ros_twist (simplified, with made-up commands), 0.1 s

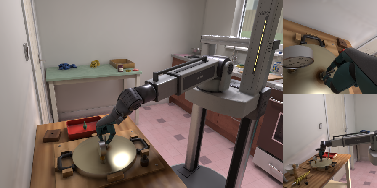R 698 -99 933, 0 1 -100, 52 -85 -1, 0, tips 16 37 121, 17 63 122, 7 32 70, -8 29 64, -17 31 57. Base. Camera 1066 520 1413, -63 -69 -35, -75 67 3

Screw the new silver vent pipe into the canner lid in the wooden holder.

twist: {linear: {x: 0.004, y: 0.002, z: 0.000}, angular: {x: 0.01, y: 0.02, z: -2.06}}
gripper: {position: 0.000}
thumb: {thumb_x: 0.000, thumb_y: 0.000, thumb_z: 0.000}
index: {index_x: 0.000, index_y: 0.000, index_z: 0.000}
middle: {middle_x: 0.000, middle_y: 0.000, middle_z: 0.000}
ring: {ring_x: 0.000, ring_y: 0.000, ring_z: 0.000}
little: {little_x: 0.000, little_y: 0.000, little_z: 0.000}
cmd_vel: {linear: {x: 0.000, y: 0.000}, angular: {z: 0.00}}
